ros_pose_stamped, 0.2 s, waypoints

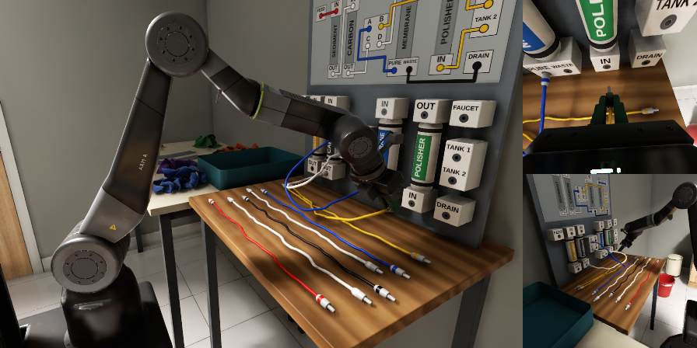R 684 -215 894, 64 -1 -77, -2 -100 0, 12. Base. Camera 95 -628 1171, 47 83 -29, 87 -50 -1
pose: {position: {x: 0.6838, y: -0.2149, z: 0.8944}, orientation: {x: 0.941, y: -0.009, z: 0.338, w: 0.002}}
gripper: {position: 0.0121}
base: {forward: 0.0000, left: 0.0000, turn_left: 0.000}

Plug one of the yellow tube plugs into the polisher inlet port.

pose: {position: {x: 0.7129, y: -0.2144, z: 0.8894}, orientation: {x: 0.942, y: -0.006, z: 0.337, w: 0.001}}
gripper: {position: 0.0000}
base: {forward: -0.0010, left: 0.0002, turn_left: 0.000}
